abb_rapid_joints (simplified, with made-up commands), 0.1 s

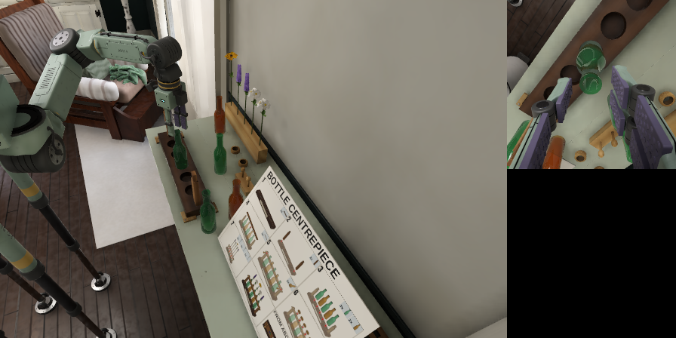R joints -70 111 69 117 -118 -98 -3, 609 40 206, 0 0 -100, 76 65 0, 40. Torso joints 606. Base. Camera 489 -748 781, 34 63 -70, 91 -41 6
MoveAbsJ [-70.3,110.6,68.7,116.9,-118.1,-98.4,-3.5], v10, fine, tool0;
g_MoveTo 39.7;
Set_torso [605.9];
Set_base [0.0,0.0,0.0];

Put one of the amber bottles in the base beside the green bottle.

MoveAbsJ [-69.7,111.7,68.6,112.0,-118.4,-100.2,-2.6], v200, fine, tool0;
g_MoveTo 42.8;
